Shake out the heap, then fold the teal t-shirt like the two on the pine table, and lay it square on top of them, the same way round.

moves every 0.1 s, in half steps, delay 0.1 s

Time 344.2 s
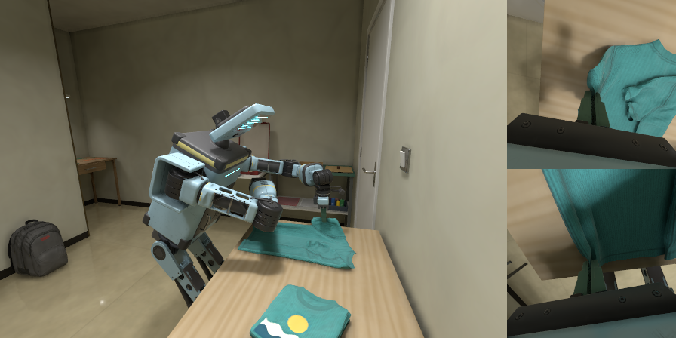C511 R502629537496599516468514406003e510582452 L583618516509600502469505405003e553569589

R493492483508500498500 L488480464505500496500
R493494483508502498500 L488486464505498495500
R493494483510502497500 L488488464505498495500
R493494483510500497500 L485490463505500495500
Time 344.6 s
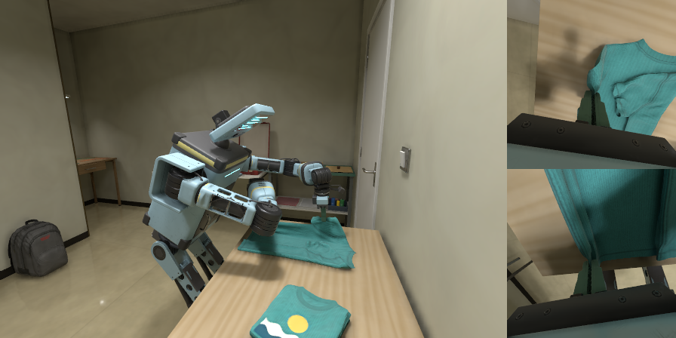C511 R501627533498598522468520408003e509582445 L580614509512599506470509405003e554566581

R493496481508500498500 L485492461505500495500
R493498481508500498500 L487496460505500495500
R493500481510500497500 L487498460505500495500
R493502481510502497500 L487502462505498495500
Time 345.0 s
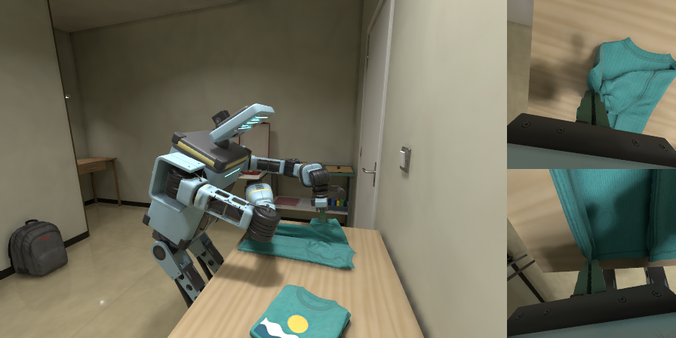C511 R500626529500596528468527409003e507584438 L577613500516598509471514405003e554565572

R493502483510502497500 L487506462505498495500
R495504483510500497500 L485510463505500495500
R495506483510500497500 L485512463507500494500e490494455
R493508481508502498500 L487514462507500494500
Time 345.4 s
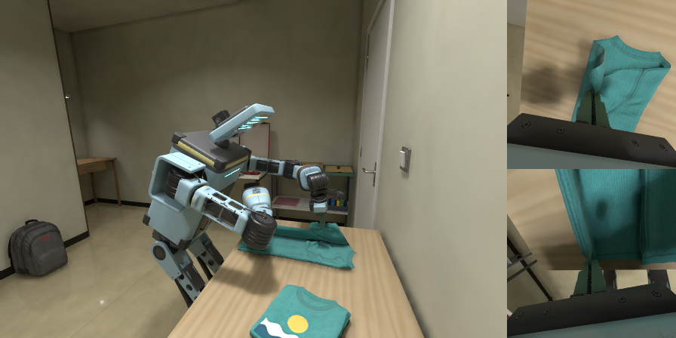C511 R499627525502594535468534412003e503586430 L574614492520597513472518406003e552565562

R493508483510500497500 L488516464505498495500
R494510485510500497500 L487522468505498495500
R494512485510500497500 L490526470504500493500
R494514487509502495500 L490528472504500493500
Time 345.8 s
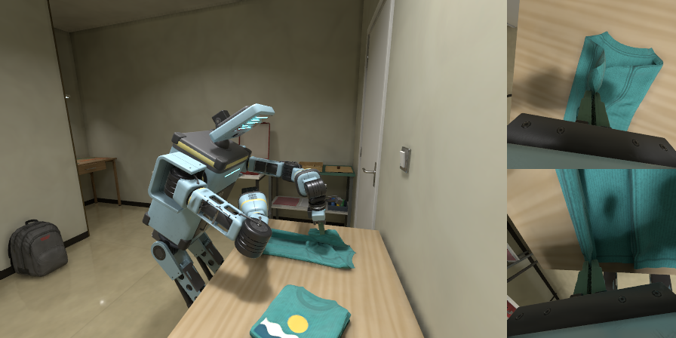C511 R497629522504591541468540414003e498588423 L572618484524596517474524406003e549565552

R495514489509502495500 L491530474505498495500
R495514489510500497500 L491532475505498495500
R497514490510500497500 L493532481505500495500
R498514494508502498500 L495530489505500495500
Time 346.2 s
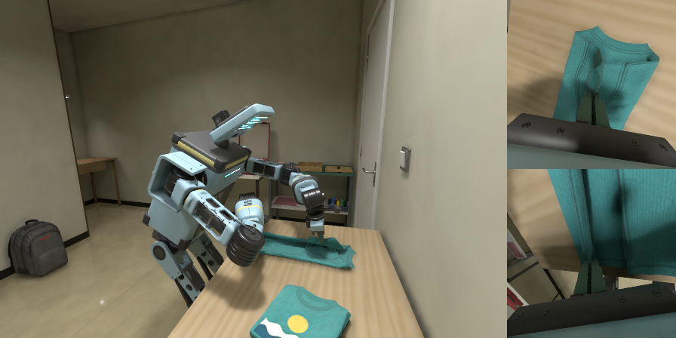C511 R496632519507588547469547417003e492591417 L570625479528594521476528407003e545568545

R499514496508502498500 L496526493505498495500
R497512497508500498500 L496524495
R499510498506500498500 L496522495503500497500
R500508500504500499500 L499518496503500497500
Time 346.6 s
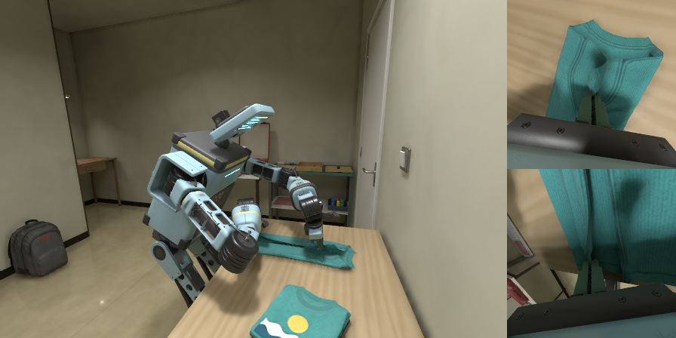C511 R496635518509585552469552420003e487594413 L569631477530592524478531408003e543571540

R500508500504500499500 L499516498
R499506498 L499512498501500498500
R500504500502500499500 L500508500
L500506500
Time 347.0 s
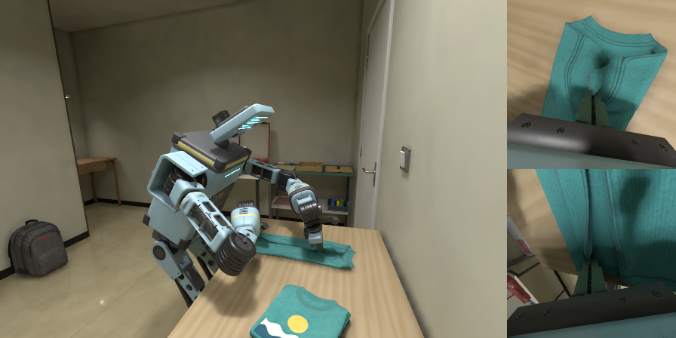C511 R496636518509584554469554421003e484595411 L569634476532591525478533408003e541573539

R500502500
hold
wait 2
R502500506
R503500510
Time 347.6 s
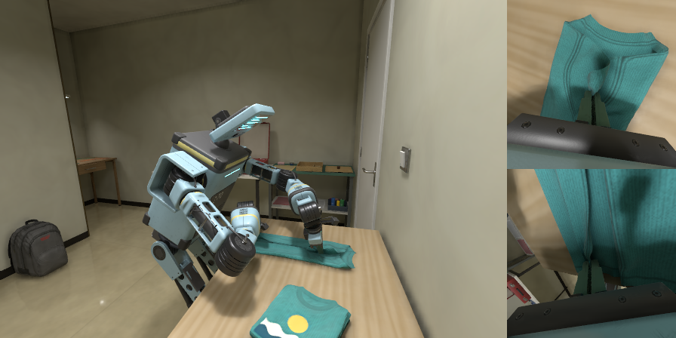C511 R496637518509584554469554422003e484596411 L569634476532591525478533408003e541573539

R503500512
R505500511
R504500507
R501500504
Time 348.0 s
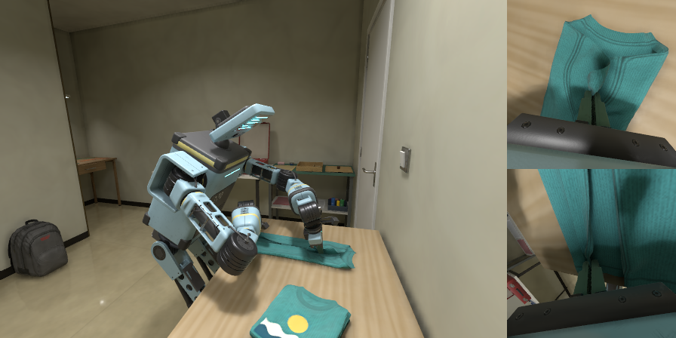C511 R497637520509584554469554421003e486596413 L569634476532591525478533408003e541573539

hold
hold
R500496500500500500513 L500496500500498500515
R499492498 L499492498
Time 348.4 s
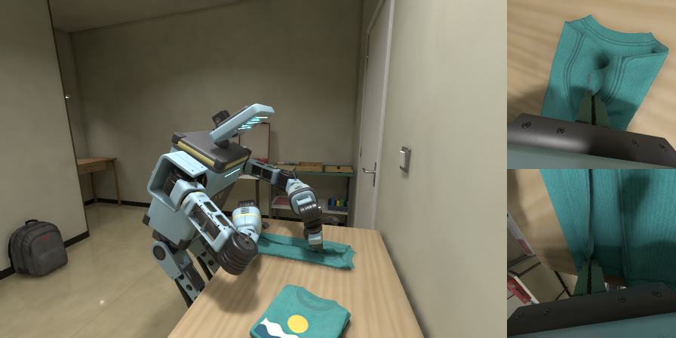C511 R497636521509584554469554422004e486596414 L569634476532591525478533408003e541573539

hold
R499496498 L499496498
R499486496 L497484497
R498474492 L494470493500502500500e503478495
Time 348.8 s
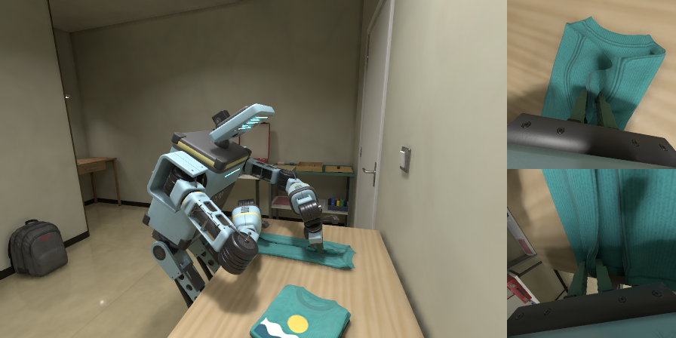C511 R497635520509584554469554422016e486596413 L569633476532591526479533408018e541573538

R498470486 L492468494501504502500
R499470482498500501500 L493470496499508502500
R502474477494500502500 L493474498498514507500
R503476472490500503500 L496476499496520509500
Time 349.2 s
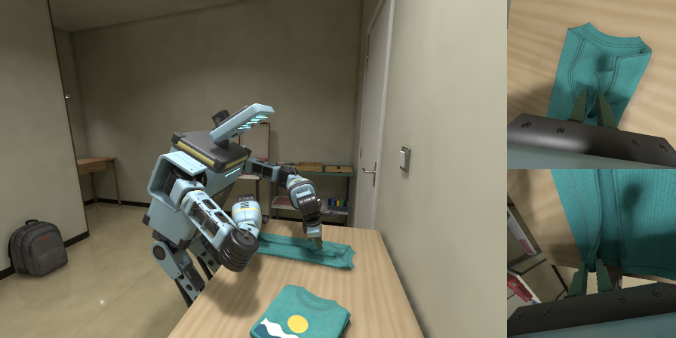C511 R496628517509584553469553421016e487592411 L567626475532592523474532409018e542569538

R505476467486500502500 L496478501493526512500
R507476465486500502500 L497480505493528512500
R511478464487500504500 L498482509494528514500
R517480462487498504500 L499484513494528514500
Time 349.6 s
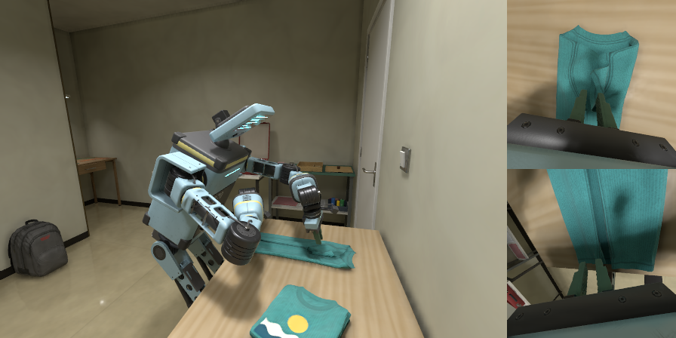C511 R498623510508589545468545416016e489585408 L566621476527595514454525415018e546567544

R520484461486498502500 L503486518494530514500
R523486463486500502500 L504490524493528512500
R523490464487500504500 L506492529493526512500e518498551
R523494469488500503500 L507494531495524512500e515496548
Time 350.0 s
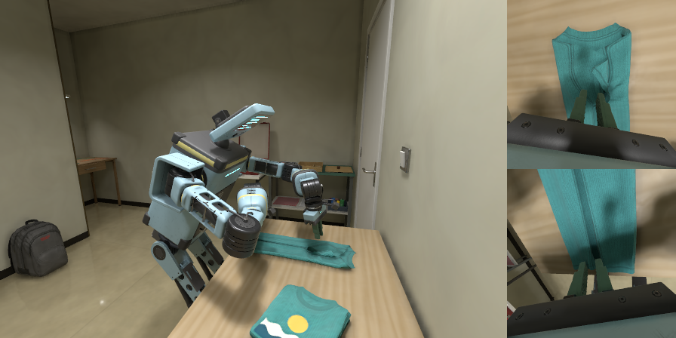C511 R502620501506593535468535412016e489577405 L567619480519598504435516426018e549567554

R522496473490500503500 L509496531496520509500e512498542
R520498476492500502500 L508498529496518507500
R517500481492500500500 L507500525498514507500
R515500486 L506500521497510505500
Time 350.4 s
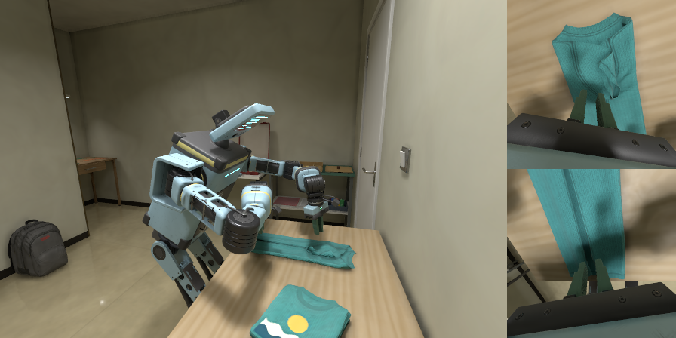C511 R507619495504596529468529410016e489573404 L569618487513599498424509436018e552566563

R510500491496500501500 L502500516499506504500
R507500494 L501500510501504502500
hold
R499500498 L502500501500500500500
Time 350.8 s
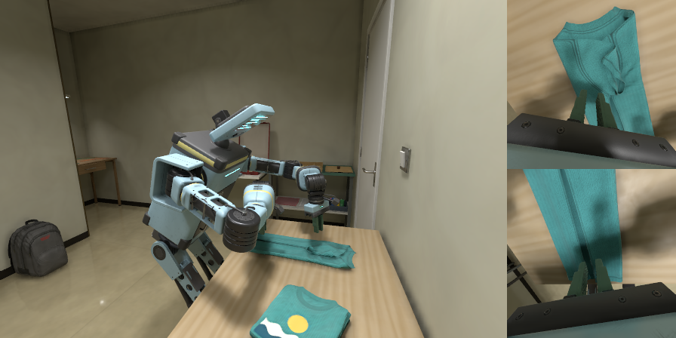C511 R509619494503596526468526409016e490572404 L569618489510599497421507440018e553567567

hold
hold
R500500500500500500522 L500500500500502500512
R500500500500502500500
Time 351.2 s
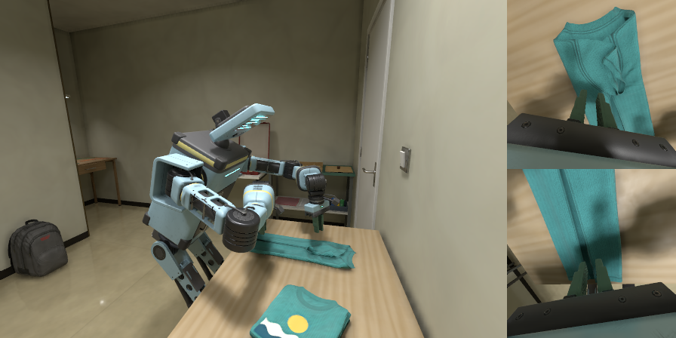C511 R509619494504596526468526409016e490572404 L569618489510599497420506440019e553567568

R499500498500506500500 L500502500501504502500
R499500498501508502500 L500502500502506501500
R499500496501510502500 L498500501502510501500
R499500496499514502500 L498500501502512499500
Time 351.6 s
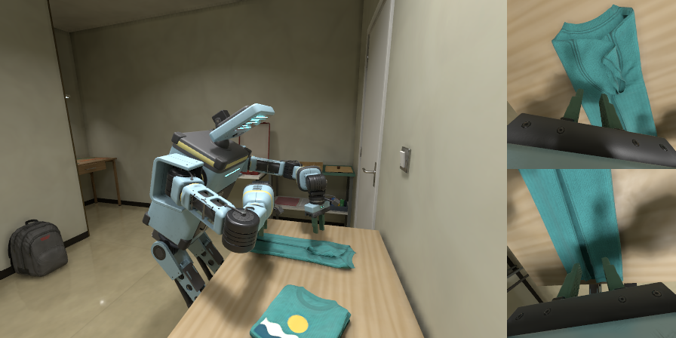C511 R509619493504596526463526411038e489572403 L569618489509600498418506443030e553567567

R497500497499518502500 L500502500504514501500
R499500496501520502500 L500504500504516501500
R498500494501522504500e496496495 L499504498504516501500
R498500494499524504500 L498506499504518501500
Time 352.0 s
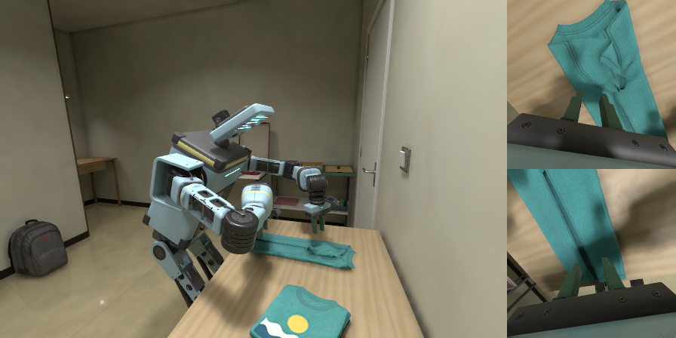C511 R508619492506597526451525416038e489573403 L569618490509600500412507453030e553567566

R498500494499524504500 L498506499505520503500
R498502494499524504500 L498506499505520503500
R496502495499524504500 L497508497506520500500
R496500495499524504500 L499510498506520500500
